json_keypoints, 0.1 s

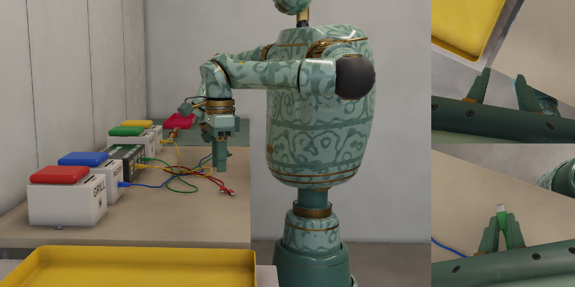R 221 -336 60, -47 -14 -87, -31 95 1, 15. L 394 378 184, 1 0 -100, -1 -100 0, 42. Base. Camera 631 1486 443, -20 -96 -18, -98 20 0
{"right": {"points": [277.6, -319.1, 164.8, 226.2, -352.8, 60.3, 215.5, -320.0, 60.7]}, "left": {"points": [393.4, 378.2, 303.8, 393.9, 347.1, 183.8, 394.3, 409.0, 183.8]}, "base": [0.0, 0.0, 0.000]}

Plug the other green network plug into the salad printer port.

{"right": {"points": [284.6, -321.4, 172.1, 235.9, -357.6, 68.1, 226.7, -339.9, 68.1]}, "left": {"points": [393.4, 378.0, 303.9, 393.9, 346.9, 183.9, 394.3, 408.8, 183.9]}}
